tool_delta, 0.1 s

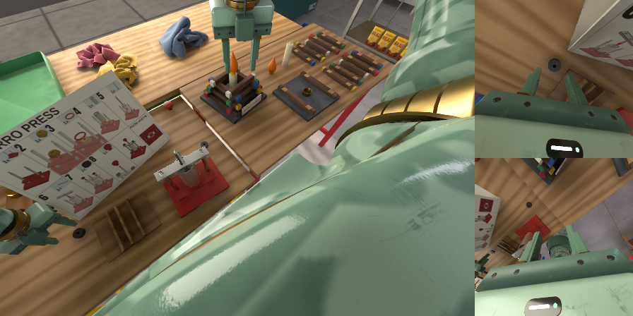R 7 261 387, -1 100 0, 99 1 17, 49. L -517 554 46, 1 100 -1, 56 1 83, 49. Base. Head -39 62. Camera 613, 0 88 47, 100 0 0

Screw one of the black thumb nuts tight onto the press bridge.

R500500500 L502501523500501498500 B500500500
